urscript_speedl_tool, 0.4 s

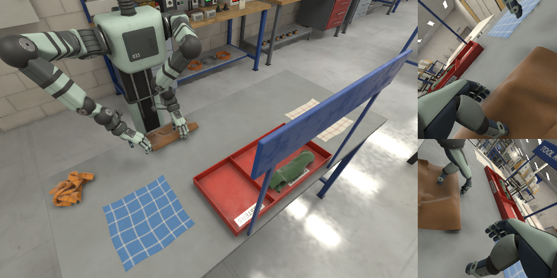R -307 689 618, 0 100 3, 98 1 -20, 66, tips 13 0 104, 18 78 105, 3 78 105, -11 79 103. L -163 750 771, -5 100 -3, -61 -1 79, 66, tips 13 0 104, 18 -78 105, 3 -79 105, -11 -79 102. Base. Camera 770, -1 72 69, 100 1 0

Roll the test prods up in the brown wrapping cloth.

speedl(in_tool([0.000, 0.000, 0.000, 0.00, 0.00, 0.00]), a=5) # right
rq_move(47) # right
set_thumb([0.000, 0.000, 0.000]) # right
set_index([0.000, 0.000, 0.000]) # right
set_middle([0.000, 0.000, 0.000]) # right
set_ring([0.000, 0.000, 0.000]) # right
speedl(in_tool([-0.001, -0.001, 0.014, 0.01, -0.02, 0.02]), a=5) # left
rq_move(48) # left
set_thumb([0.000, 0.000, 0.000]) # left
set_index([0.000, 0.000, 0.000]) # left
set_middle([0.000, 0.000, 0.000]) # left
set_ring([0.000, 0.000, 0.000]) # left
set_base([0.000, 0.000, 0.000])
